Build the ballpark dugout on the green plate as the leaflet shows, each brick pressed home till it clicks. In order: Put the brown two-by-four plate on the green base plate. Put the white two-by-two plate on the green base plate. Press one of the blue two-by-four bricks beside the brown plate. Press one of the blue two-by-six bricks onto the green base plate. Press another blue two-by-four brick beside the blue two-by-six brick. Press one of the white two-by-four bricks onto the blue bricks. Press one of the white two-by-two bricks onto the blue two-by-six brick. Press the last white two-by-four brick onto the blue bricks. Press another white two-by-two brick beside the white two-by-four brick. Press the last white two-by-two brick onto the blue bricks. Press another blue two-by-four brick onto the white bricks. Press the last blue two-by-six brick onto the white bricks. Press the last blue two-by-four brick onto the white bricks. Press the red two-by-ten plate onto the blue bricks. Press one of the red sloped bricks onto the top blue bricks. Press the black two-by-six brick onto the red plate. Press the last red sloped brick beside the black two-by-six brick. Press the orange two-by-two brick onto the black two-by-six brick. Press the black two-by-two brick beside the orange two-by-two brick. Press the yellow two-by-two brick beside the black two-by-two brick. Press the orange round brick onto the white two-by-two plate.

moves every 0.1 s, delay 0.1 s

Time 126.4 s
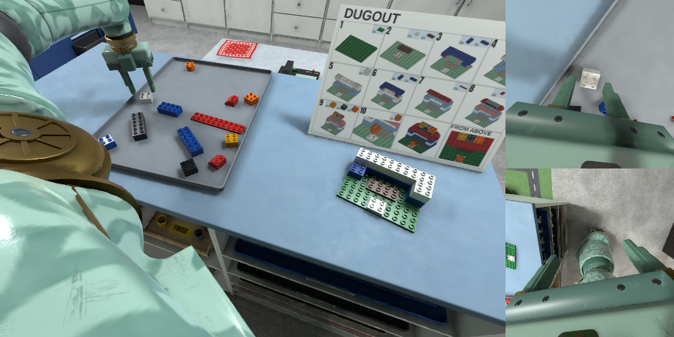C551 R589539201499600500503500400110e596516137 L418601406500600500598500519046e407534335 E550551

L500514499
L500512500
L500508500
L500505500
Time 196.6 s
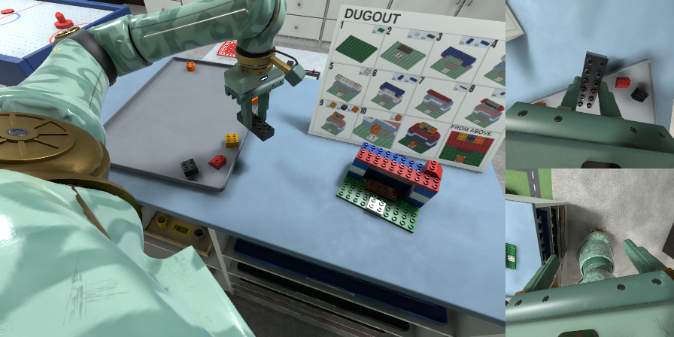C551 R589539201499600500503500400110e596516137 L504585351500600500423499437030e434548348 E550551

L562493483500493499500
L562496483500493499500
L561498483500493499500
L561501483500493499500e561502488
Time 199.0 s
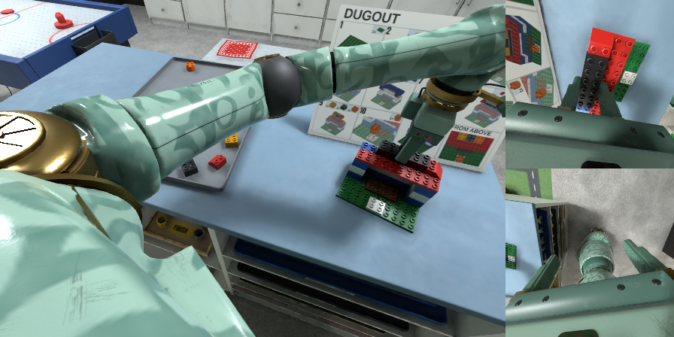C551 R589539201499600500503500400110e596516137 L578590332500600500445500417030e507550332 E550551

L499503500
L499507500
L500511500
L500514500
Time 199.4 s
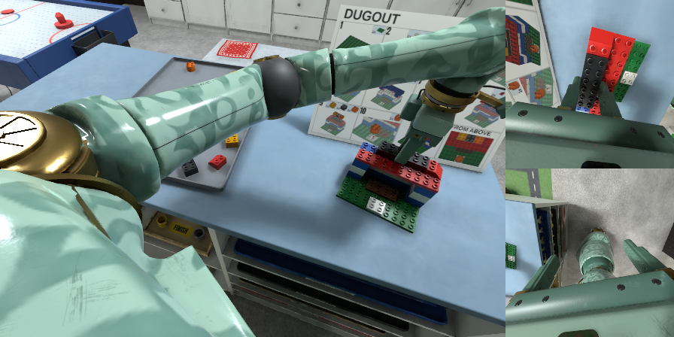C551 R589539202499600500503500400110e596516138 L578590332500600501444501417030e507551333 E550551

L500518500
hold
L499515500
hold
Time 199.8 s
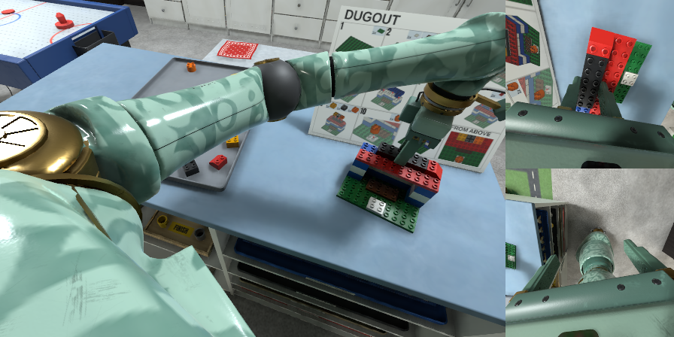C551 R589539202499600500503500400110e596516138 L578591332501600501444501417030e507552333 E550551

hold
L500508500
L500501499499500501510
L500499499
hold
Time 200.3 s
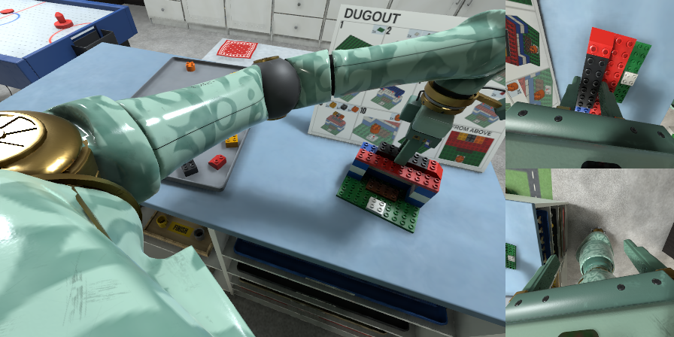C551 R589539201499600500503500400110e596516137 L577591331500600500444500417040e506551332 E550551

hold
hold
hold
L500499500
L499493500
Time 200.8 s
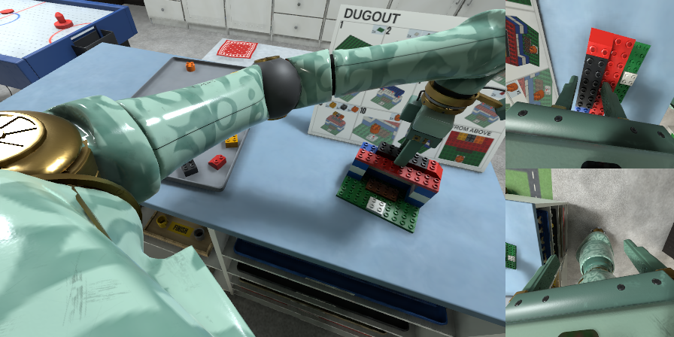C551 R589539201499600500503500400110e596516137 L578591331500600500444500417040e507551332 E550551

L497486500
L490485501
L482487502500501500500
L469491503
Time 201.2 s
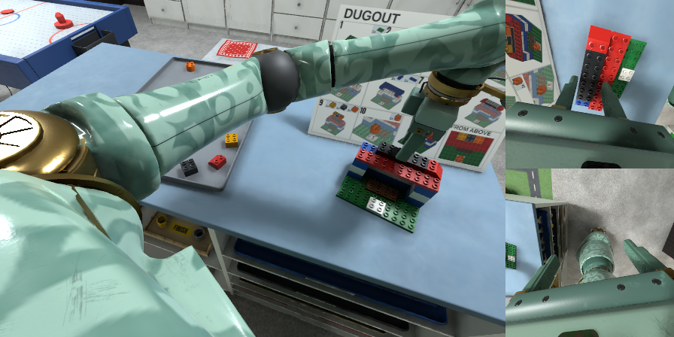C551 R589539201499600500503500400110e596516138 L576587332500600500444500417040e505548334 E550551

L457495504499501500506
L445496505499501500500
L437496506e443500525
L434500506499501501500e440502519
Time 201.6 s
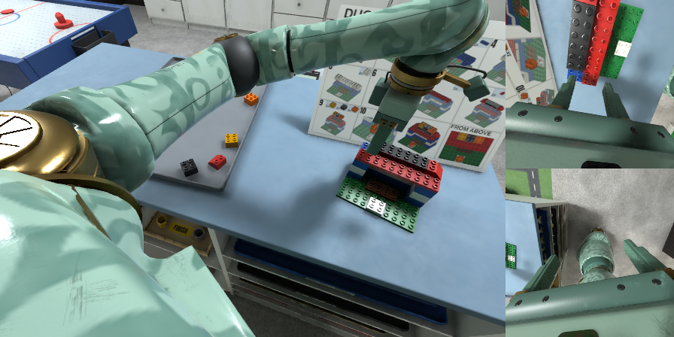C551 R589539201499600500503500400110e596516137 L558583334501600500443501418046e488547345 E550551

L433506506499502501500e437504514
L433514506e435508507
L433522506499502502500
L433526506
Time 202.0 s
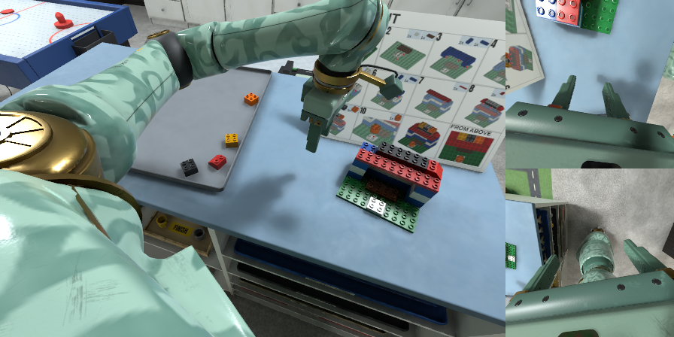C551 R589539201499600500503500400110e596516137 L529586337501600500442501419046e460550351 E550551

L433527506500501501500
L434522506500502501500
L437516506
L446509505500501501500
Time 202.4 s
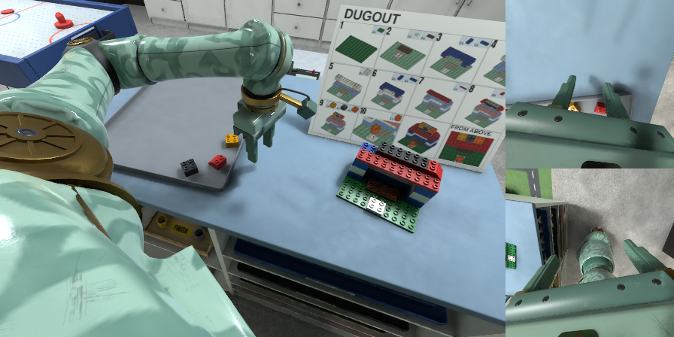C551 R589539201499600500503500400110e596516137 L500597339501600500440500420046e428549346 E550551

L458504504500501501500
L471503503
L483504502
L492503501
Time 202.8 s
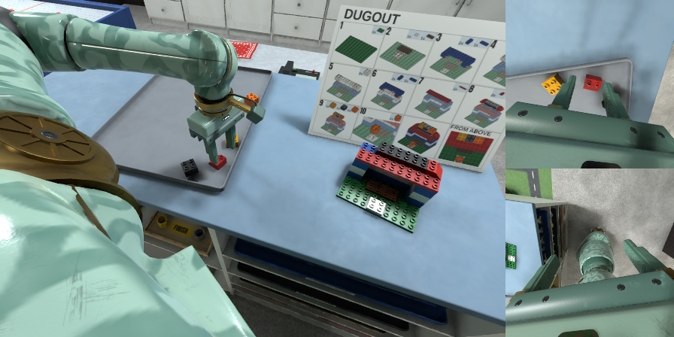C551 R589539202499600500503500400110e596516138 L481600342500600500439500421046e409534337 E550551

hold
hold
hold
L500501499
L500503499
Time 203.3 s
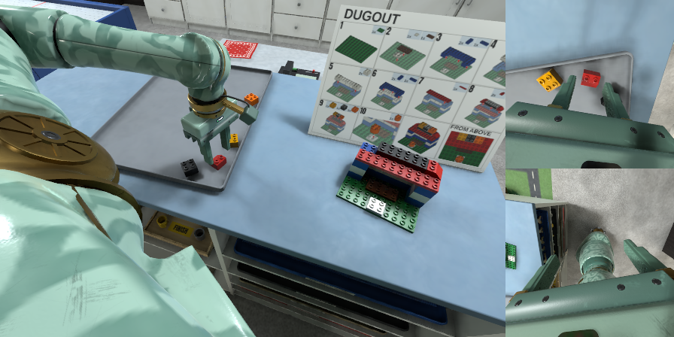C551 R589539201499600500503500400110e596516137 L479601342500600500439500421046e408533336 E550551

L499507499
L499510499
L499509499
L500505499500500500460
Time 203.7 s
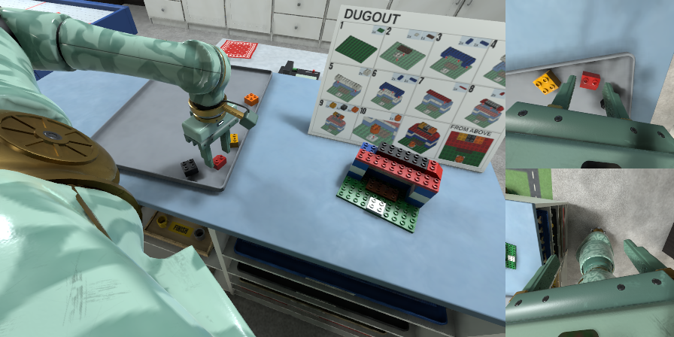C551 R589539201499600500503500400110e596516137 L479604341500600500439500421046e408533336 E550551

L500502500500500500460
L500501500500500500465
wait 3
L500500500
L500497500
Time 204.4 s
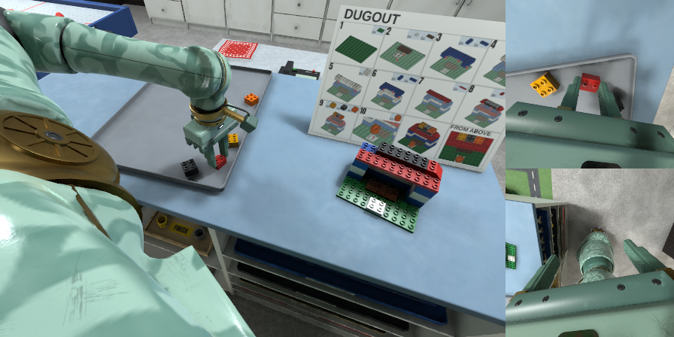C551 R589539202499600500503500400110e596516138 L479605341500600500439500421030e409534336 E550551

L500492499
L500487499
L502485500
L510489500
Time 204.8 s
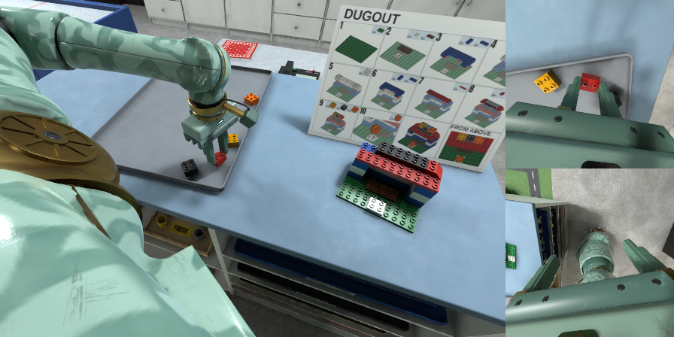C551 R589539201499600500503500400110e596516138 L479601341500600500439500421030e408533336 E550551

L520495500
L534497500500499500500
L546494499
L556487499500498500500
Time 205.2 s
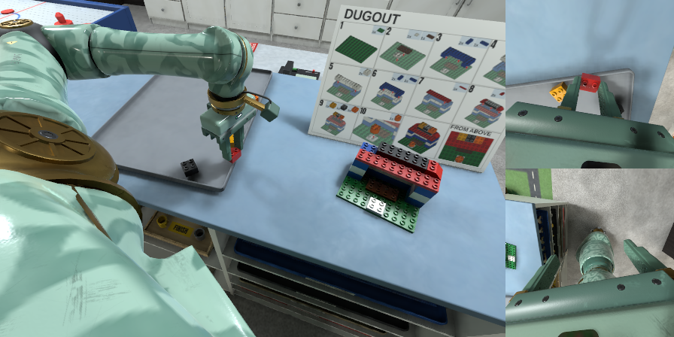C551 R589539201499600500503500400110e596516137 L491599341500600499439499421030e416542341 E550551

L563480499e569521522
L565475498501498499500e572505517
L566472498501498499500
L566475498
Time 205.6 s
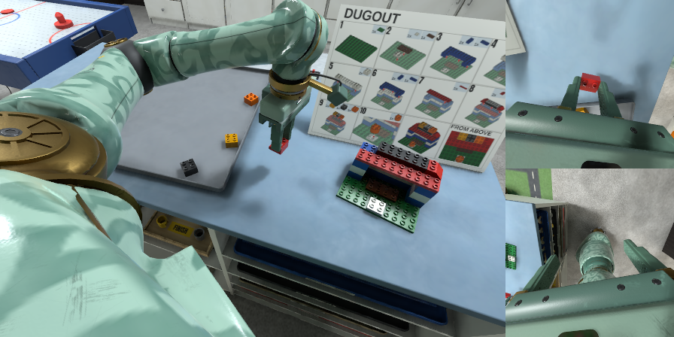C551 R589539201499600500503500400110e596516137 L519589341500600500442499419030e445552350 E550551

L565480499500499499500
L564488499500498499500
L561495499501498499500e559500485
L552500499
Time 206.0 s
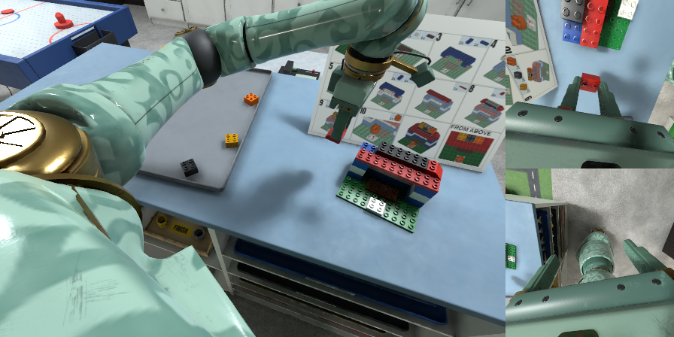C551 R589539201499600500503500400110e596516137 L548582340499600499443499418030e476547349 E550551

L541502499500499499500
L527502500
L516503501
L507503501
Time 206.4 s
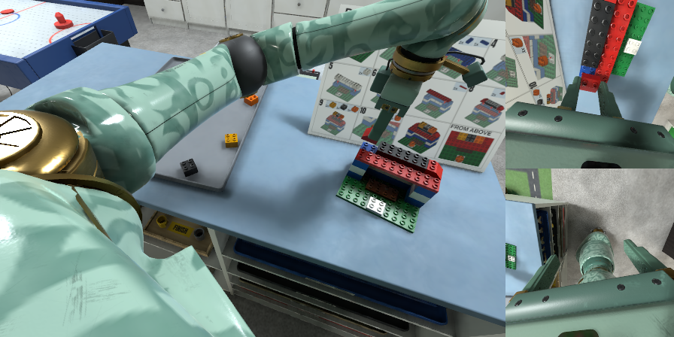C551 R589539201499600500503500400110e596516138 L564582340499600500444499417030e494547342 E550551

hold
hold
hold
hold
hold
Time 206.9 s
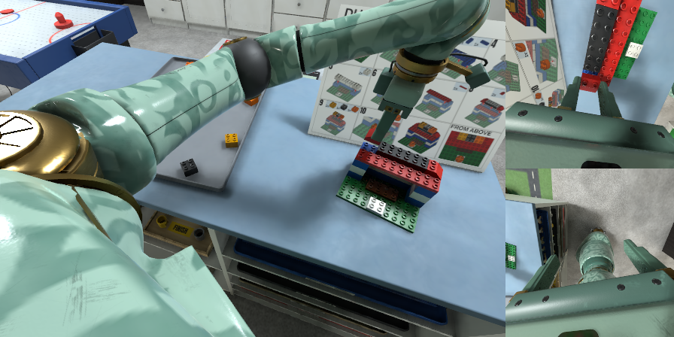C551 R589539201499600500503500400110e596516137 L565583340500600500444499417030e495548341 E550551

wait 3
L499502500500499499500
L499506501
L499510500
L499511500501500500500
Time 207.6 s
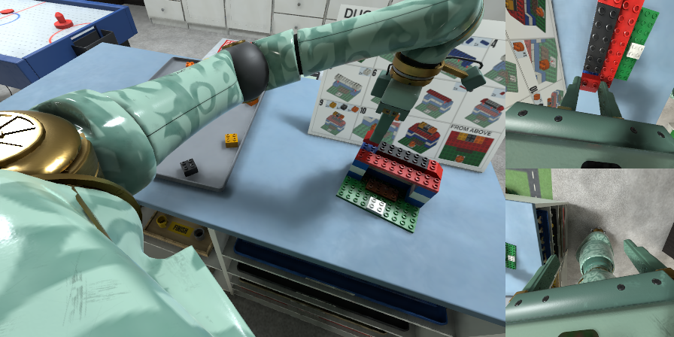C551 R589539201499600500503500400110e596516137 L565585340500600499445500417030e495549341 E550551

L500509500
L501507499
L500504498
hold
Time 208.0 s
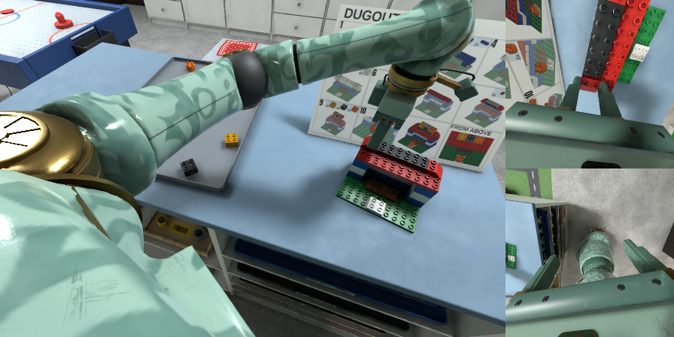C551 R589539201499600500503500400110e596516137 L565589340500600500445500417030e495552341 E550551

L499501499
L499503500
L499505500
L499508500
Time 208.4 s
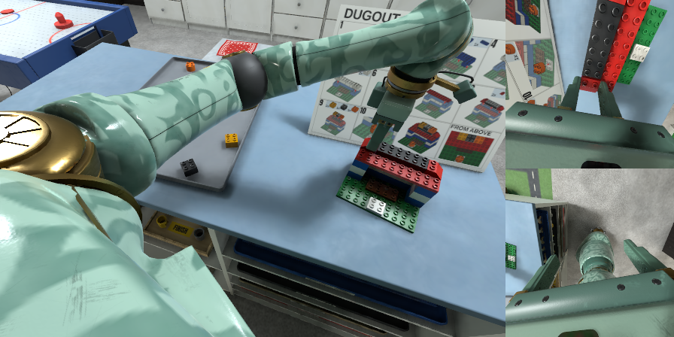C551 R589539201499600500503500400110e596516138 L565589340501600500445501417030e495553341 E550551

L500511500
L500513500
L499513500
hold
hold
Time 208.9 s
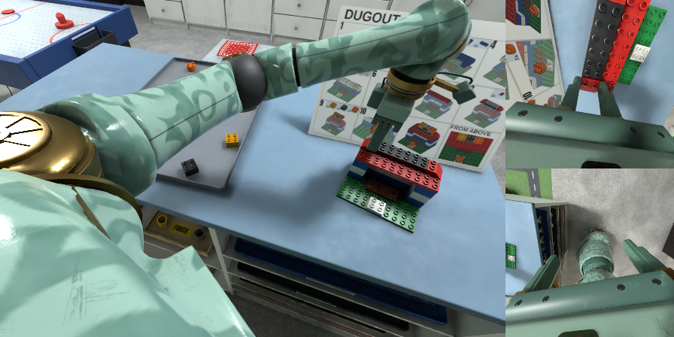C551 R589539202499600500503500400110e596516138 L565590340501600501445501417030e495553341 E550551

L499514500499500502500
L500515500
L500516500499500502500
L500516500499500502500
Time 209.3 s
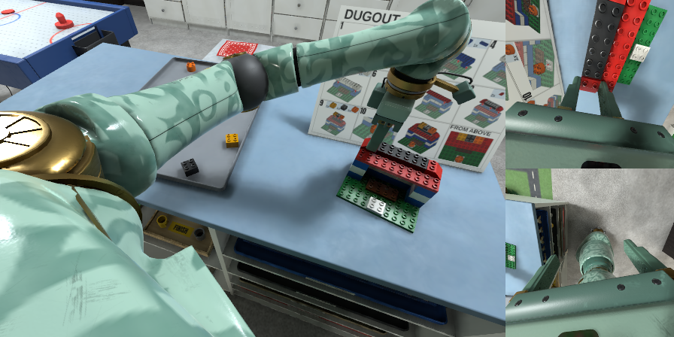C551 R589539202499600500503500400110e596516138 L566590340501600500445500417030e495553341 E550551

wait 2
L499516500
L499517500
L499518500e499514496
L499518500500500501500
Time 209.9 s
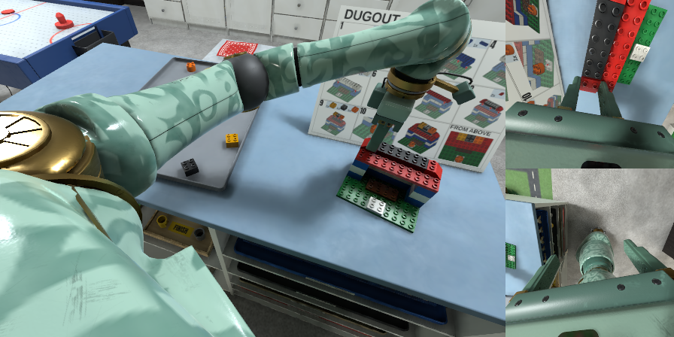C551 R589539202499600500503500400110e596516138 L565590340500600500445500417030e496553341 E550551

hold
hold
L499509500
L499501499499500501510
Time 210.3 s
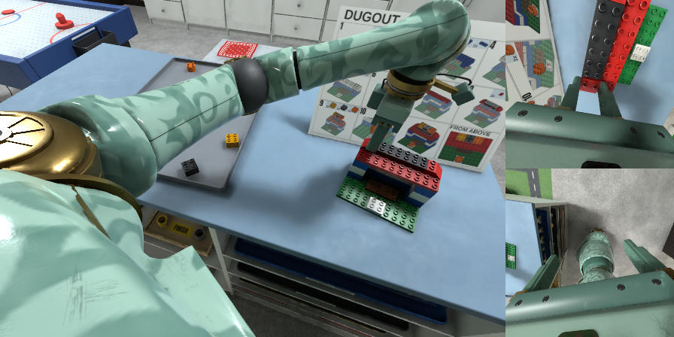C551 R589539202499600500503500400110e597516138 L566590340501600500444501417030e496555340 E550551

L499499499
hold
hold
L500499500
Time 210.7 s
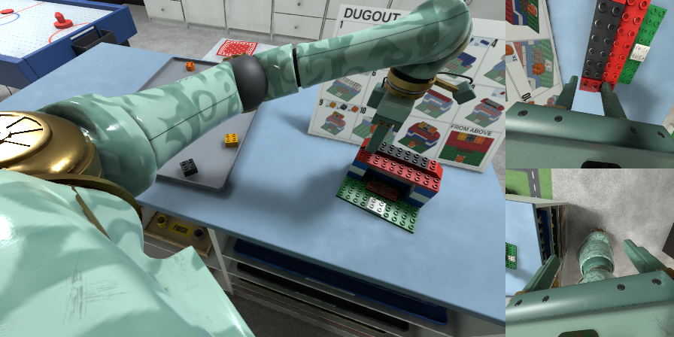C551 R589539201499600500503500400110e596516137 L565590340500600500444500417040e495553340 E550551

L501494500
L501489499
L501490498
L501493498
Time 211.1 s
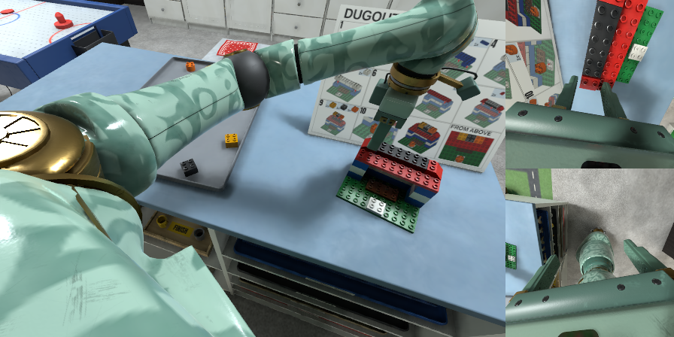C551 R589539201499600500503500400110e596516137 L565587340500600500444500417040e495551340 E550551

hold
hold
L500500500500500500460
hold
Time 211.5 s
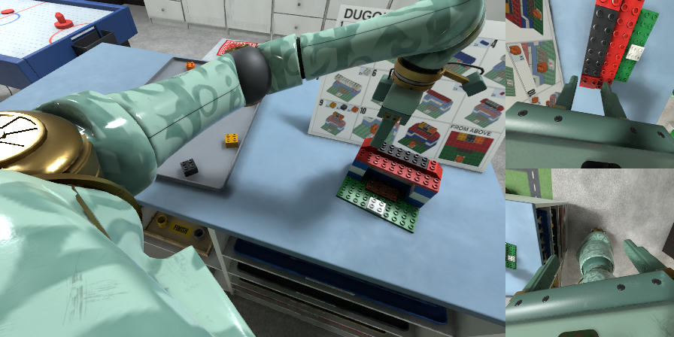C551 R589539201499600500503500400110e596516137 L566586339500600500444500417040e496550340 E550551

hold
hold
L499500500
L499503500
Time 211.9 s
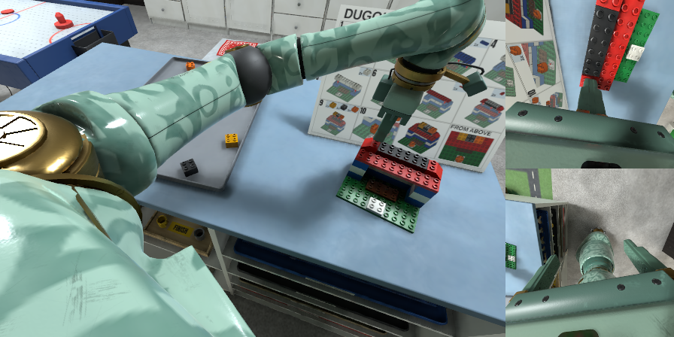C551 R589539201499600500503500400110e596516137 L566586339500600500444500417000e496550340 E550551

L499506500
L500507500
L500506500
L499506499
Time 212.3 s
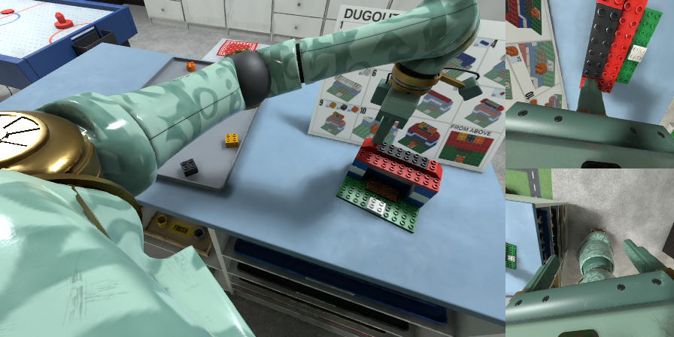C551 R589539201499600500503500400110e596516137 L566588339500600500444500417000e496552340 E550551

L499509499
L499512500
L499512500
L499513500
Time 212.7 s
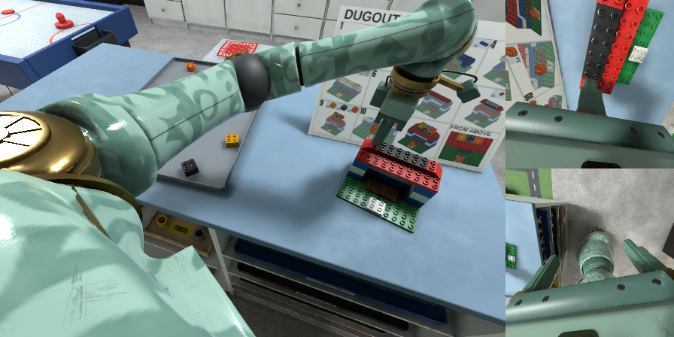C551 R589539202499600500503500400110e596516138 L566589340501600500444501417000e496553340 E550551

hold
hold
L499505499
L499498499
L499497499
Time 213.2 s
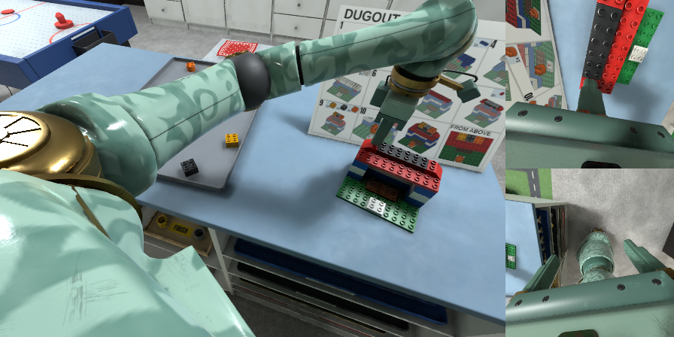C551 R589539201499600500503500400110e596516137 L566589339500600500444500417000e496552340 E550551

hold
L497496500
L494495501
L485495504
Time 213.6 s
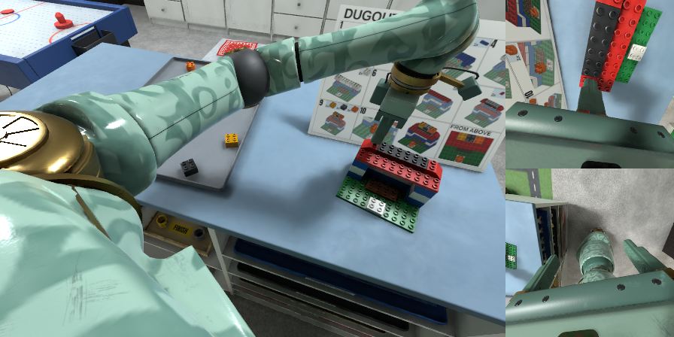C551 R589539201499600500503500400110e596516137 L565587339500600500444500417000e495551340 E550551

L475497507500501500540
L463498512500503500540e465504515
L454499518500503500529e456505516
L448501525500503500500e450504514
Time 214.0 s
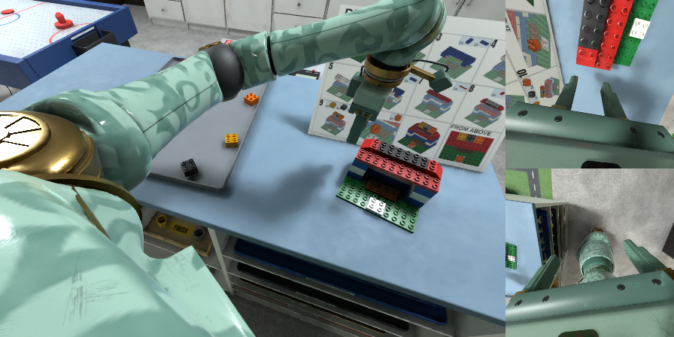C551 R589539201499600500503500400110e596516137 L552586344500600500442500418044e485551345 E550551

L446504530500504501500e448505510
L448508535500504501500e451507506
L451513539499504501500e455509502
L454516543499504501500e461511498
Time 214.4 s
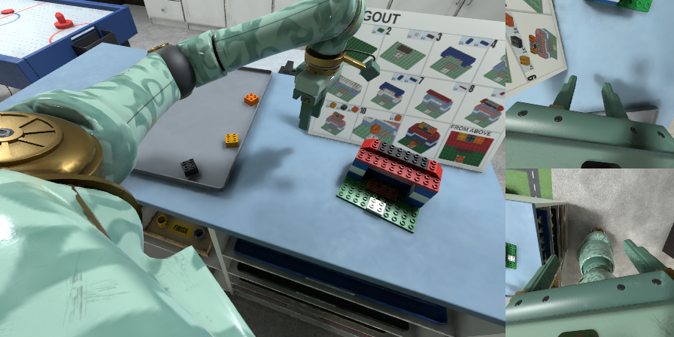C551 R589539201499600500503500400110e596516137 L529588358501600500438501422044e463554350 E550551

L457518547500503501500
L461519549501503501500
L464518551501503500500
L467514552501504500500
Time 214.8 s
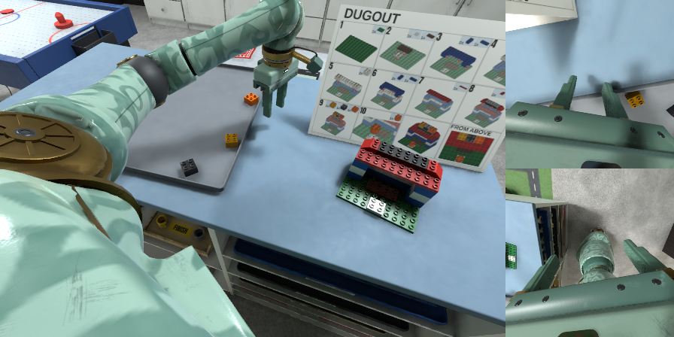C551 R589539201499600500503500400110e596516137 L511597379500600499434499425044e449558349 E550551

L471510552501504500500
L478506545
L484502536501502501500
L489500525
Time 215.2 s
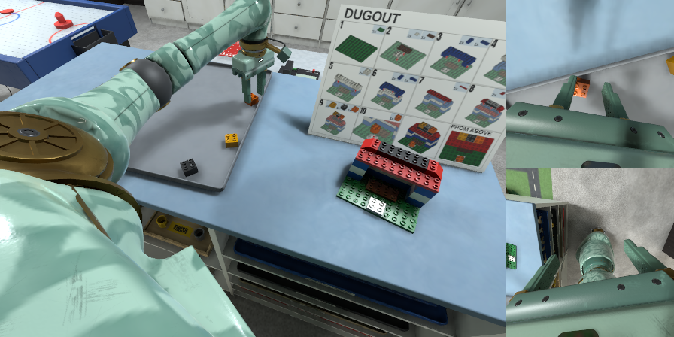C551 R589539201499600500503500400110e596516137 L500601400500600499430499428044e450560348 E550551

L494500514501501500500
L498500506
L500499502
hold
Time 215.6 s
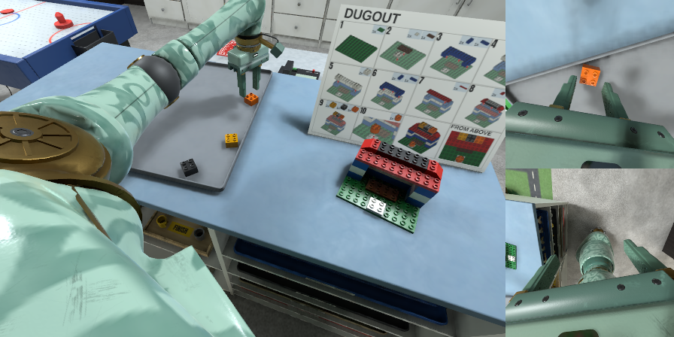C551 R589539201499600500503500400110e596516137 L497601405500600499429499429044e454558349 E550551

hold
hold
hold
L500501500
L500503500
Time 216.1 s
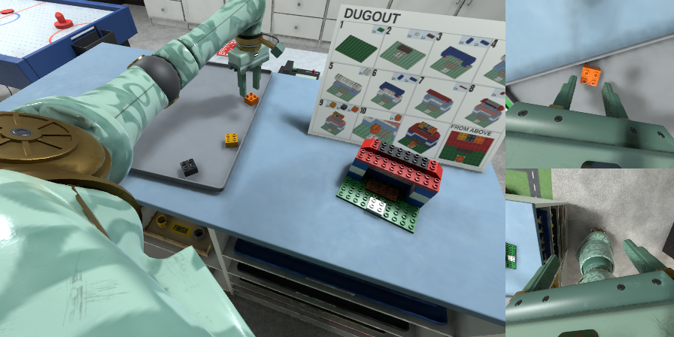C551 R589539201499600500503500400110e596516137 L498601405500600500429500429044e454558349 E550551

L500509500
L499513499
L500512499
L500508500
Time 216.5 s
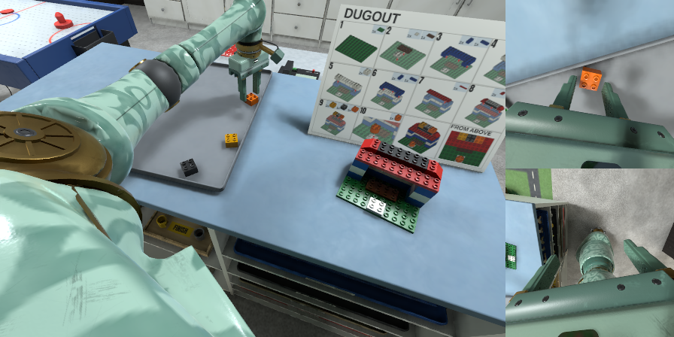C551 R589539201499600500503500400110e596516137 L497605405500600499429499429044e454560349 E550551

L500505500
L500502500501500500460
L500500500501500500460
L499499499500500500460
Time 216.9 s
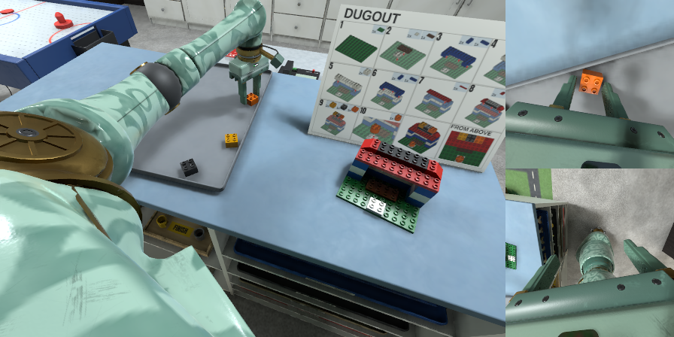C551 R589539201499600500503500400110e596516137 L498607405500600500429500429032e454561348 E550551

L499499499500500500490
L500499500500500500490
L500499500500500500490
hold
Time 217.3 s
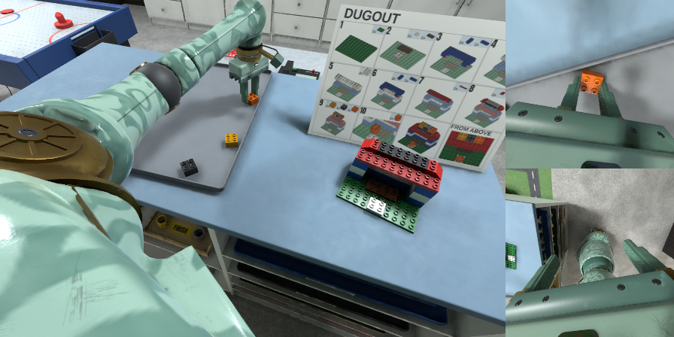C551 R589539201499600500503500400110e596516137 L498607405500600500429500429030e454561348 E550551

L499493500
L500486499
L501482494
L502482488500499500500
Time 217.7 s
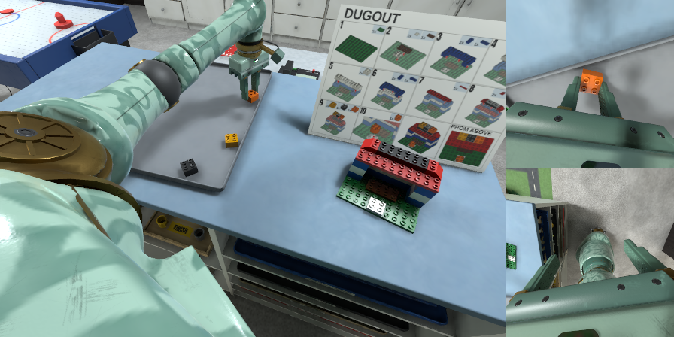C551 R589539201499600500503500400110e596516137 L498603405500600500429500429030e454560349 E550551

L506488478
L510495466499498500500e484505496
L515496454499498500500
L520493445499497500500
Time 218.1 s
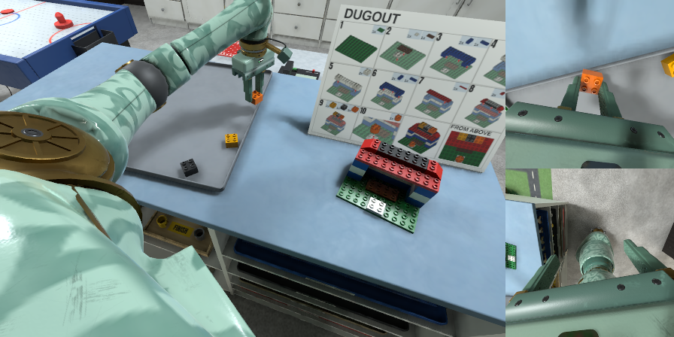C551 R589539201499600500503500400110e596516137 L501599393500600501431501428030e448560348 E550551

L526487441498497500500
L531482441498497500500
L536477443498497500500
L540475446498497499500
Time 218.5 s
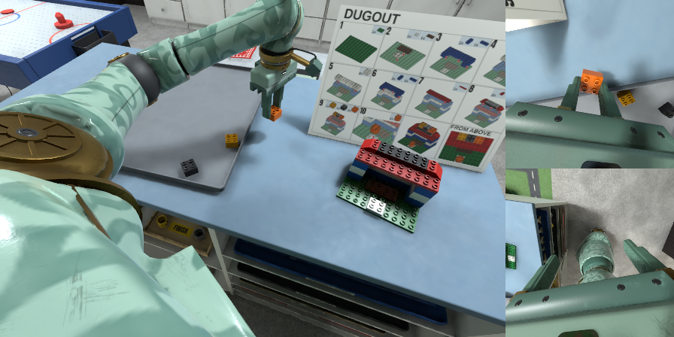C551 R589539201499600500503500400110e596516137 L513593368500600501434501425030e445557349 E550551

L544476450499497499500
L548478453499497500500e548486503
L552483458499497500500e555489498
L556489462499497500500e558492492
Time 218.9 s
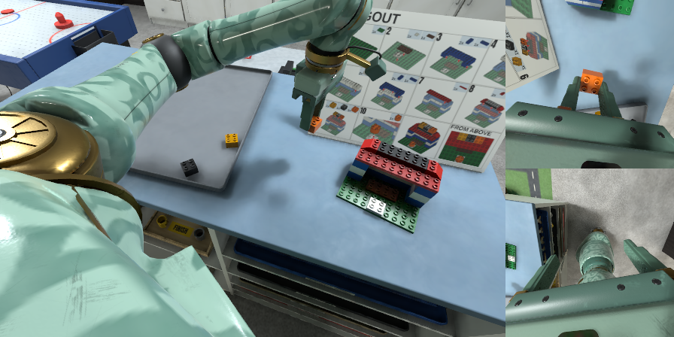C551 R589539201499600500503500400110e596516137 L533583347500600500438500422030e461550351 E550551

L558496467500497499500
L560501472500497499500
L561503477500497499500
L559503482500497498500e555503468
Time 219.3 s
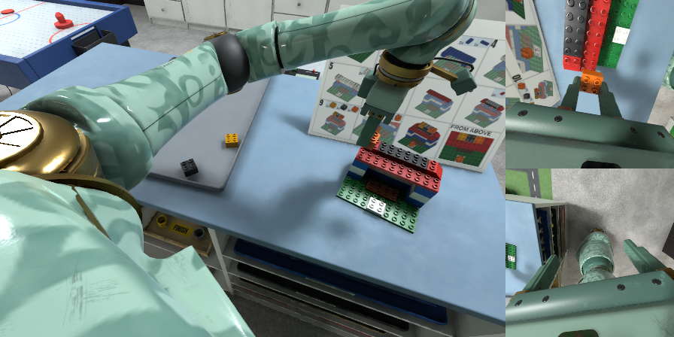C551 R589539201499600500503500400110e596516137 L559582333498600499442498419030e488547345 E550551

L551502487501498498500e547503467
L541503491501498499500
L528504494
L517505497
